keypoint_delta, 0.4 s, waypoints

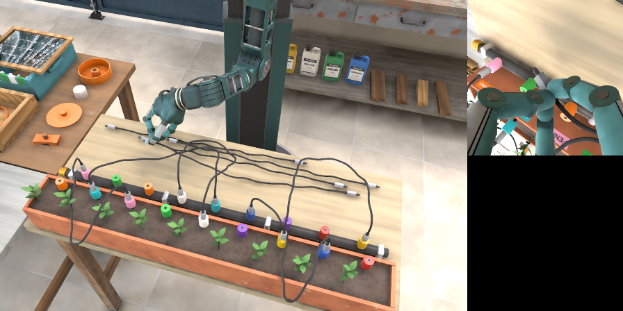R -237 861 760, -53 82 -22, 75 34 -57, 1, tips 0 2 142, 10 6 150, -10 6 151. Base. Camera 982, 0 78 63, 100 0 0

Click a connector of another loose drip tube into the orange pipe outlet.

R453478487526524485581487406t500520482i458476449m542475449 B500500500
